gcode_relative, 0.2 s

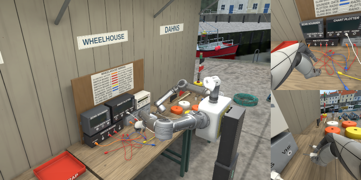R 754 -251 56, 64 0 -77, 0 -100 0, 3, tips 16 36 134, 18 62 135, 7 49 67, -11 47 60. L 490 357 252, 18 -38 -91, -90 -43 1, 16, tips 15 -28 134, 16 -74 136, 6 -47 80, -11 -43 71. Base. Camera -369 1377 1168, 61 -69 -38, -75 -66 -3

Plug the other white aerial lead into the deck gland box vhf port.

T1 G91 G1 X2.8 Y1.1 Z3.0 A0.0 B0.0 C0.0 S0.0
T2 G91 G1 X0.0 Y0.0 Z0.0 A0.0 B0.0 C0.0 S15.8
